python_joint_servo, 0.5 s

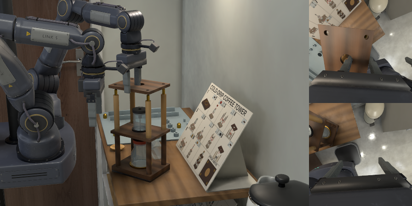R joints -2 -22 -10 119 -24 80 7, 241 -336 293, 0 0 -100, -20 -98 0, 110. L joints -55 44 -2 66 -11 86 11, 379 -152 325, 1 0 -100, -70 -72 -1, 49. Torso joints 505. Base. Camera 172 -1631 712, 18 94 -28, 98 -19 -1
right.servo_j([-0.026, -0.383, -0.177, 2.084, -0.417, 1.400, 0.128])
right.gripper.move(0.110)
left.servo_j([-0.952, 0.775, -0.040, 1.145, -0.190, 1.501, 0.185])
left.gripper.move(0.049)
torso.move(0.505)
base.move(0.000, 0.000, 0.000)

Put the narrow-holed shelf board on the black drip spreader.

right.servo_j([-0.027, -0.383, -0.176, 2.084, -0.416, 1.400, 0.129])
left.servo_j([-0.947, 0.780, -0.042, 1.172, -0.192, 1.467, 0.191])
left.gripper.move(0.038)
